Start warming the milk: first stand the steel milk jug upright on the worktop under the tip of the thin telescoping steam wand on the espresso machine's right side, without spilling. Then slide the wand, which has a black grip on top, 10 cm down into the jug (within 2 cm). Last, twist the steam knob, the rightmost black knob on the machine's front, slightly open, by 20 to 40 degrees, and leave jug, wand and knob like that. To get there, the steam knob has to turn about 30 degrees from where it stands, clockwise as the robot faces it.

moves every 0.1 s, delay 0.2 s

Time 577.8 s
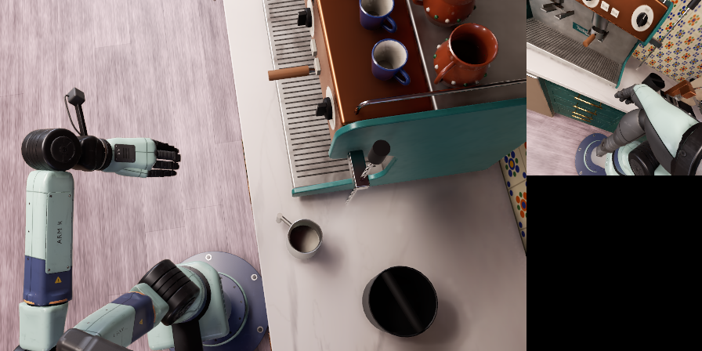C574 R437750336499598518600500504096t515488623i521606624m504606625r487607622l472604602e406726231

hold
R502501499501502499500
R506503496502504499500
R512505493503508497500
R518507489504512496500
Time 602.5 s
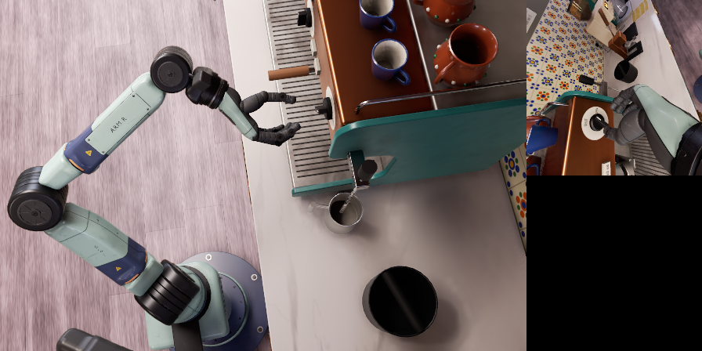C574 R510721347596517524514545412036t515521624i521573625m504573625r487573621l472575609e386740309

R475494496492497504500
R483496498
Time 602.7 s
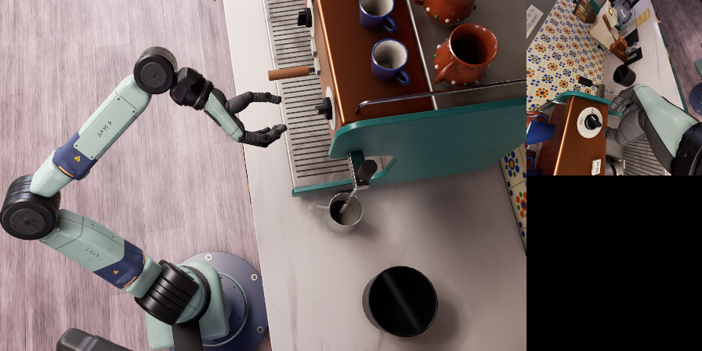C574 R504720346594522525515540410038t515520624i521574625m504573625r487574621l472576609e383740305

hold
hold
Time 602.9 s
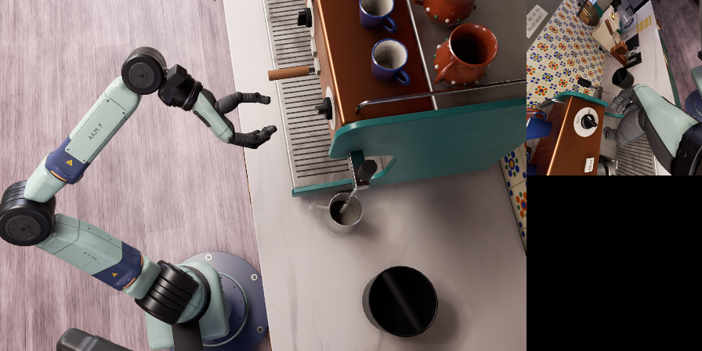C574 R499719345593526526516536408039t515520624i521574625m504574625r487575621l472577609e381740303

hold
hold
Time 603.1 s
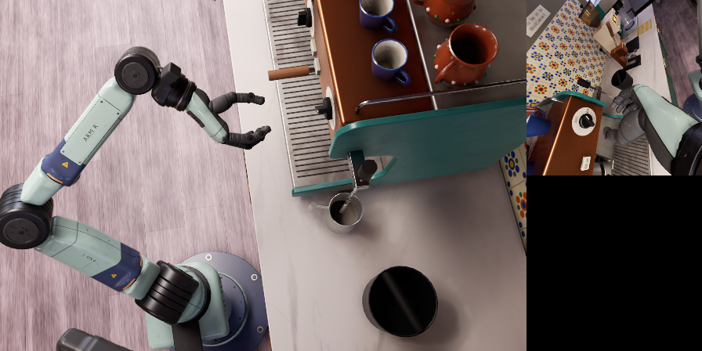C574 R497719345593527526516535408039t515520624i521574625m504574625r487575621l472577609e380740301

hold
hold
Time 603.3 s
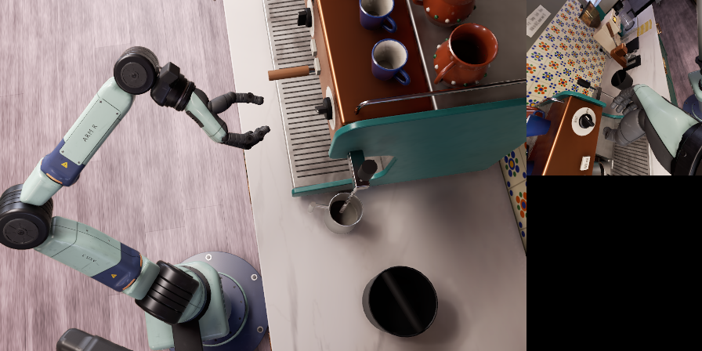C574 R497719345593527526516534407039t515520624i521574625m504574625r487575621l472577609e380741301

hold
hold
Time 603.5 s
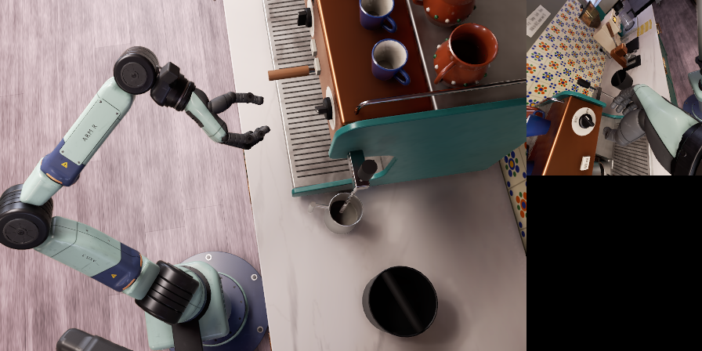C574 R497719345593527526516534407039t515520624i521574625m504574625r487575621l472577609e380741301

hold
hold
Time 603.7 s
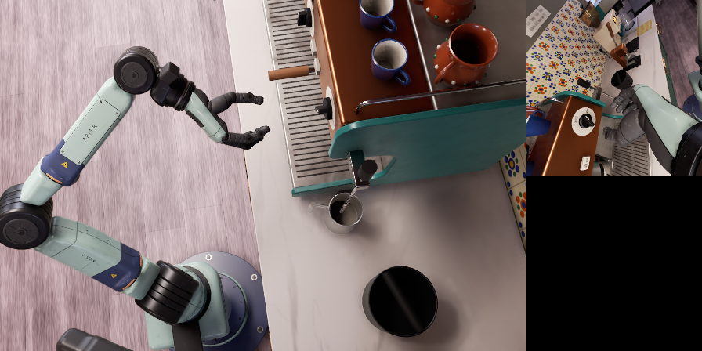C574 R497719345593527526516534407039t515520624i521574625m504574625r487575621l472577609e380741301

hold
hold
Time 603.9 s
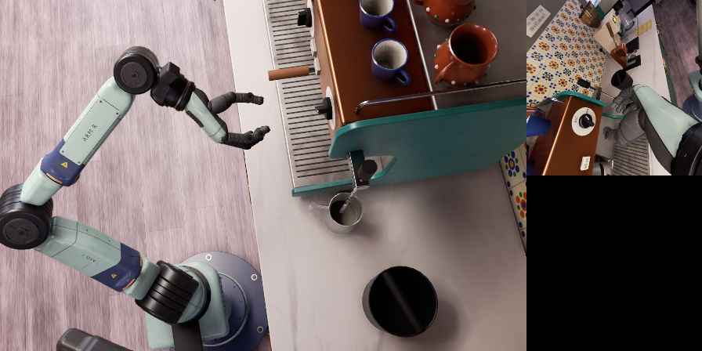C574 R497719345593527526516534407039t515520624i521574625m504574625r487575621l472577609e380741301

done
